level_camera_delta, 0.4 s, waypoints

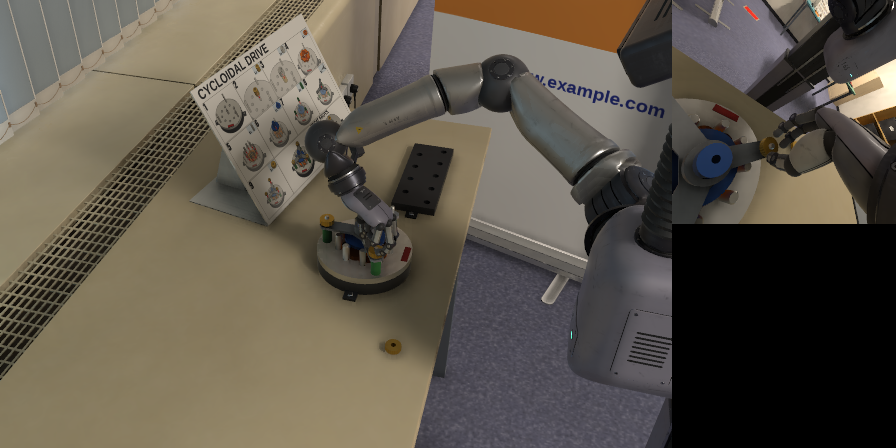R 67 801 978, 0 100 -1, 79 0 -61, 17, tips 10 24 104, 21 56 106, 4 51 105, -8 36 47. Base. Camera 903, 0 61 79, 100 0 0

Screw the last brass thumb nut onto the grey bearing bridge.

R509492461501498500522t501488501i499511500m501515501r500499504 B500500500
